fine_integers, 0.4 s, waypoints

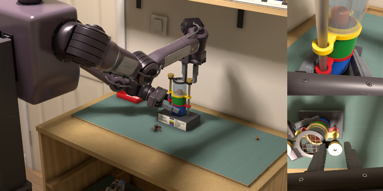R 658 -149 216, 0 -1 -100, 14 -99 1, 33. L 656 -101 78, 36 -88 -31, -93 -37 0, 54. Base. Camera -756 -1175 910, 68 61 -40, 67 -74 0
65817,-14884,21636,31281,2160,-25,3272,65589,-10093,7843,17560,-11835,12745,5436,0,0,0

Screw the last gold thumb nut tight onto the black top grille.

65885,-14901,21639,30634,7020,-26,1472,65607,-10103,7780,17571,-11824,12715,4455,0,-7,1
